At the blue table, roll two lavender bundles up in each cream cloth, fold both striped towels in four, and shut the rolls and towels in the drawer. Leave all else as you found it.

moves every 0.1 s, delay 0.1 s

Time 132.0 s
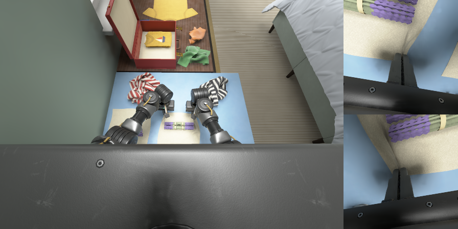C566 R531700342499600495400499504001e551633270 L487700344500600495400500504002e449627282 E500566

Re489496504
R500500499501500500500e491498502 L500500499501500500500
R501492498505500499500e501503491 L500492497506500500500
R501484496510500499500 L500484495510500500500
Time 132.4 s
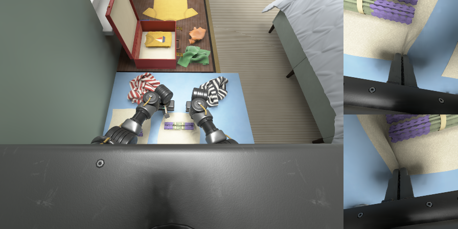C566 R531699341500600498400500504001e548633269 L487699343500600498400500504002e448629279 E500566

R500481492512500499500 L500481492512500500500
R500484489512500500500 L501483489512500499500
R500485489512500500500 L500485489512500499500
R499487490512500500500 L500487490512500499500
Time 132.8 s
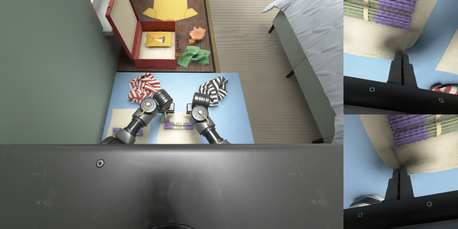C566 R531693338501599513400500504001e554636262 L487693340500599513400500504002e442632273 E500566

R499490489512500500500 L500491489512500500500
R499494488512500499500 L500494487512500499500
R500495486513500499500 L500494486512500499500
R500494486513500500500 L500494487512500499500
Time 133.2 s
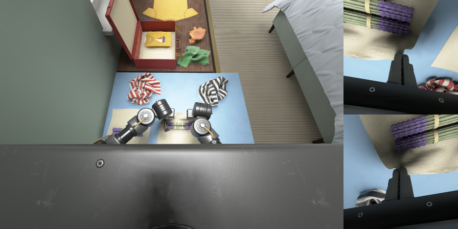C566 R531689333502595532400500504001e564638250 L487689335501595532400500504002e425634270 E500566

R499494486512500500500 L500494487512500500500
R499496487512500500500 L501496486512501499500
R500500487512500499500 L501499486512501499500
R500502487513500499500 L501503485512500499500
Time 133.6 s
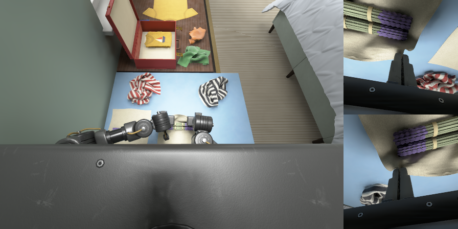C566 R531687328502589546400500504001e569638243 L487687330502588547400500504002e414629279 E500566

R500503486514500499500 L501504483512500500500
R500503486514500500500 L500505483512501500500
R499503486514500500500 L498505484513501500500e536467550
R500505486514500499500 L497507485513500500500e549471541
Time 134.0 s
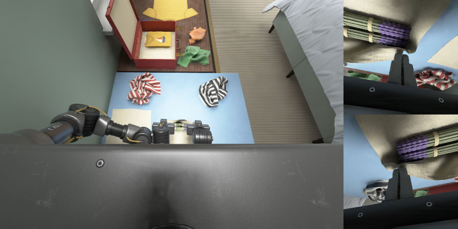C566 R531688322503577564400500504001e573637230 L487688323504577564400501505002e419613305 E500566

R500506487514500499500 L497507486514500501500e554478528
R500506489513500500500 L498508487513500501500e547487513
R499505491512499500500 L499506489511500501500e533496503
R499505492511499500500 L500505490510500500500e523504495
